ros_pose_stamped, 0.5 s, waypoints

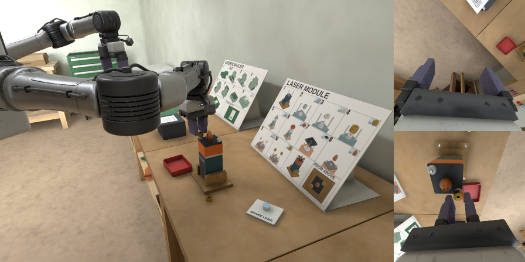R 430 -489 179, 0 0 -100, -95 32 0, 22. L 441 -80 331, 0 0 -100, 0 -100 0, 94. Base. Camera -128 -963 495, 69 60 -40, 63 -77 -6
right_pose: {position: {x: 0.4297, y: -0.4891, z: 0.1787}, orientation: {x: -0.584, y: 0.812, z: -0.001, w: 0.001}}
right_gripper: {position: 0.0220}
left_pose: {position: {x: 0.4414, y: -0.0805, z: 0.3309}, orientation: {x: 1.000, y: 0.000, z: 0.000, w: 0.000}}
left_gripper: {position: 0.0940}
base: {forward: 0.0000, left: 0.0000, turn_left: 0.000}

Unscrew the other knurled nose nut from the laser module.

right_pose: {position: {x: 0.4330, y: -0.4905, z: 0.1779}, orientation: {x: -0.473, y: 0.881, z: 0.000, w: 0.000}}
right_gripper: {position: 0.0120}
left_pose: {position: {x: 0.4413, y: -0.0804, z: 0.3304}, orientation: {x: 1.000, y: 0.000, z: 0.000, w: 0.000}}
